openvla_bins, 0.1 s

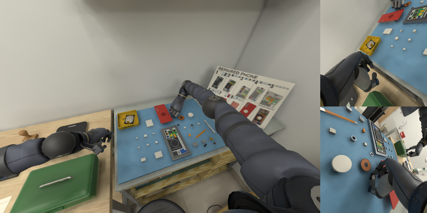R 104 62 765, -25 67 70, -37 60 -71, 8, tips 17 30 106, 18 63 108, 7 43 72, -10 41 63, -21 39 57. L -258 186 518, 0 73 68, -20 67 -72, 6, tips 18 -32 106, 18 -61 108, 7 -43 74, -10 -40 66, -21 -39 59. Base. Camera 1457, 0 -73 -68

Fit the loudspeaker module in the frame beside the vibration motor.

128 128 128 128 128 128 0 128 128 128 128 128 128 128 128 127 128 128 126 129 129 127 128 128 128 128 128 128 16 128 128 128 128 128 128 128 128 128 128 128 128 128 128 128 128 128 128
